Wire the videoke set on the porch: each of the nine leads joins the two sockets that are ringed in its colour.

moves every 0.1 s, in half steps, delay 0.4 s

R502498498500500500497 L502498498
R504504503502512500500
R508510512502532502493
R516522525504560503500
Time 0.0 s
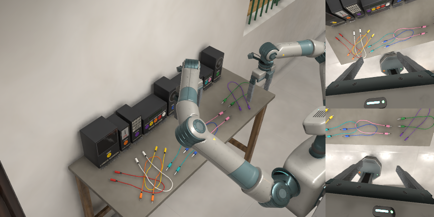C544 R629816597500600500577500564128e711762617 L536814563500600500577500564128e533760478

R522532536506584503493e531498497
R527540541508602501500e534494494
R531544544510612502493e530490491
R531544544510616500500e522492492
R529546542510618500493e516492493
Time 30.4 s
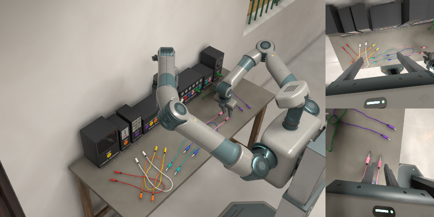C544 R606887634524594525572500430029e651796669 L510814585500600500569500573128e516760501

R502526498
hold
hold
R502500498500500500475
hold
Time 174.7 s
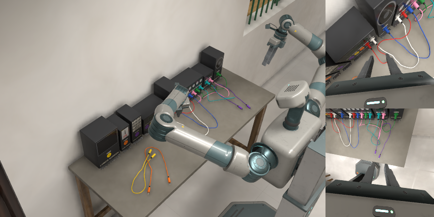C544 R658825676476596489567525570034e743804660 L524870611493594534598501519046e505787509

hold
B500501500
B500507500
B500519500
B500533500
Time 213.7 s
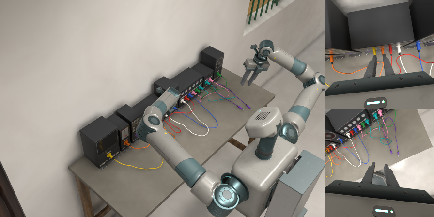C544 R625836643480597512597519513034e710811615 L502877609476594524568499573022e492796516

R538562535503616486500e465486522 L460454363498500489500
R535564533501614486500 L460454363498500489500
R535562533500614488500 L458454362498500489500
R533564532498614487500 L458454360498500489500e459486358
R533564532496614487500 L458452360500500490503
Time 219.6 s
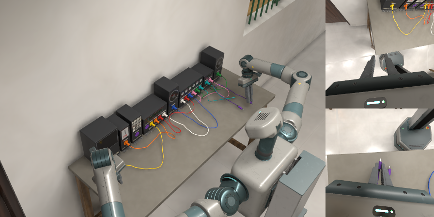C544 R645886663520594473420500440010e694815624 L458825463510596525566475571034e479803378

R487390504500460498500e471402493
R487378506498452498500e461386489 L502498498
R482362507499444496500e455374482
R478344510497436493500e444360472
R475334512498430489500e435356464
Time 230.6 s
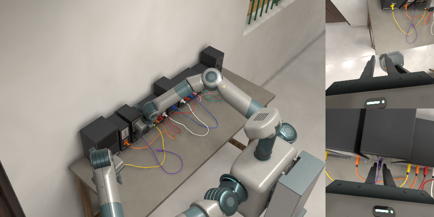C544 R476885589475594522567501574024e569789596 L458825462510596525566475571034e479803378

R623506439498446500500e577474548
R603522446498448500500
R572534462498454500500
R541536477500466500500
R518526489
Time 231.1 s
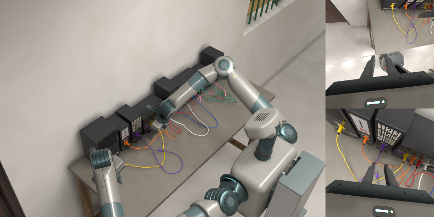C544 R495877579469594515544500590033e582776602 L458825462510596525566475571034e479803378

R509514496
hold
hold
hold
hold
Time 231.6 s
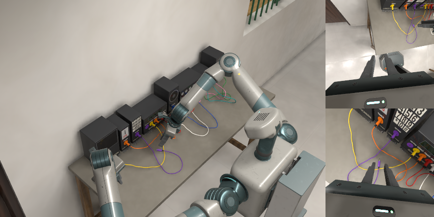C544 R506883572466594507519500598033e590777609 L458825463510596525566475571034e479803378

hold
R500498500
R500496500
hold
hold
R502498500
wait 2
R498520500500498500495
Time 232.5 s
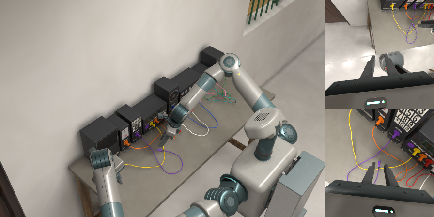C544 R506883572466594507519500598033e590777609 L458825462510596525566475571034e479803378

R496540501500498500489
R492562501498496498500
R491572503
R494566501500498500500e473546501
R498554502e480536500
R502534500e484522497
hold
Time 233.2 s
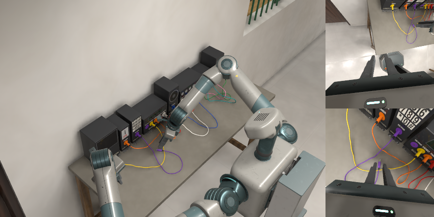C544 R504890573467594506518500598022e588781610 L458825462510596525566475571034e479803378

hold
R502500498500500500478
hold
hold
hold
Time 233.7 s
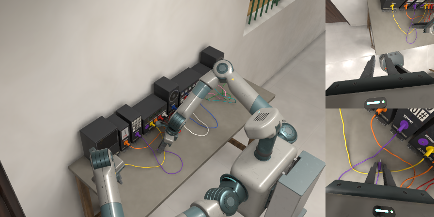C544 R504899573466594506517500599022e584788610 L458825462510596525566475571034e479803378

R504498501
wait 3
R502478500500502500500
R502454502500506500500
R501424508500514500500
R496404520500524500500
R490404545500534500500
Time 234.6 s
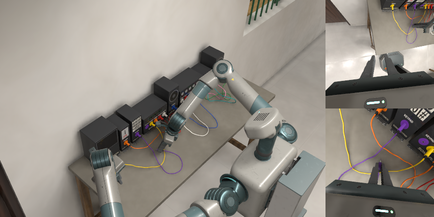C544 R504899573467594506517500599010e584788610 L458825462510596525566475571034e479803378

R481418574500544500500e516458491
R472450599500550500500
R466482610500554500500
R461514605502552502500
R461536591502546502500
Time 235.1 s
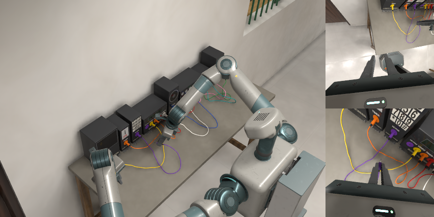C544 R503885576468594510528500596010e588780609 L458825462510596525566475571034e479803378

R467544567502536502500
R476540544502526500500
R486528524
hold
hold
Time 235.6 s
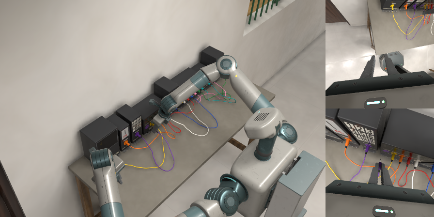C544 R495882595473594520559500580010e586781608 L458825463510596525566475571034e479803378

hold
hold
R497498504500500502500
R494498509
R490496512
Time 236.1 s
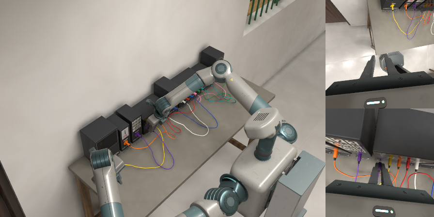C544 R492888601475594523568500573010e582786607 L458825462510596525566475571034e479803378

R487496514
R485498518e487510494
R480498521
R475498526
R473498528
R475498526
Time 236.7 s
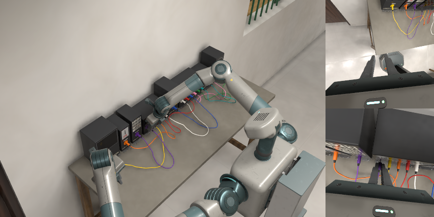C544 R490888603475594523568500573010e581787607 L458825462510596525566475571034e479803378

R482498519
R492498511
R502498500
R505498497
hold
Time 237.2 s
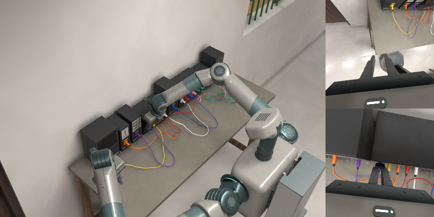C544 R488888605477595521568500573010e579789606 L458825462510596525566475571034e479803378

hold
hold
hold
hold
R502498498500500502511
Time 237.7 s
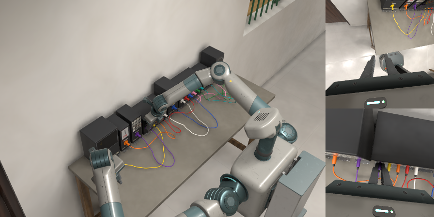C544 R488888605475594523568500573010e580788607 L457825463510596525566475571034e479803378

hold
hold
R504498501500500500500
R509486497
R514464490
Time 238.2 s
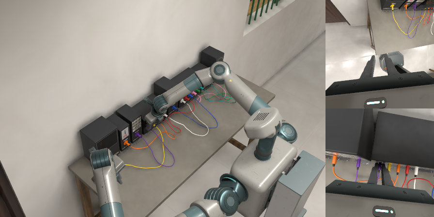C544 R488888605475594523568500573021e580788607 L458825463510596525566475571034e479803378

R526434478500500500503
R541408463
R556394449e543416489
R568392439
R575394432500500500506
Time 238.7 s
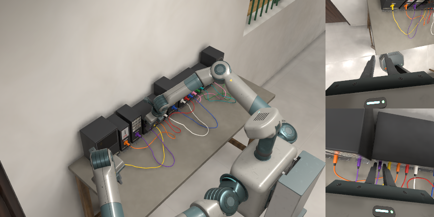C544 R489886604475594523568500573021e581786607 L458825462510596525566475571034e479803378

R580396429
R580400429500500498503
R578402431e555424477
R570414438e549434478
R558430450e540448481
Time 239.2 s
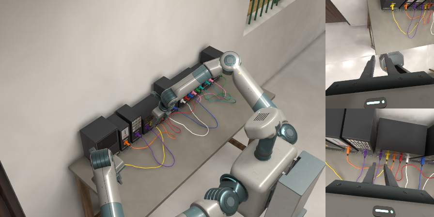C544 R499867594474594524568501573030e591770605 L458825462510596525566475571034e479803378

R541452465e526468489
Re511484494
hold
hold
hold
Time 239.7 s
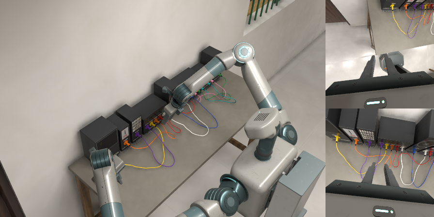C544 R513848581474594524568500573033e602755601 L458825462510596525566475571034e479803378

hold
hold
hold
hold
hold
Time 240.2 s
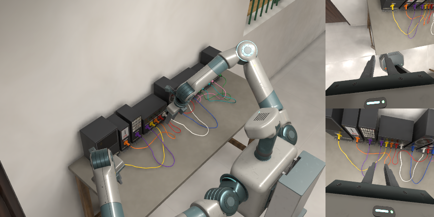C544 R516846579475594524568500573033e604753601 L458825463510596525566475571034e479803378

hold
hold
hold
hold
hold
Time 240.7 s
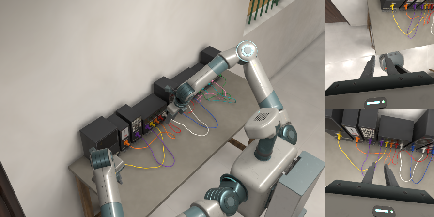C544 R516846579475594524568500573033e604753601 L458825462510596525566475571034e479803378

done
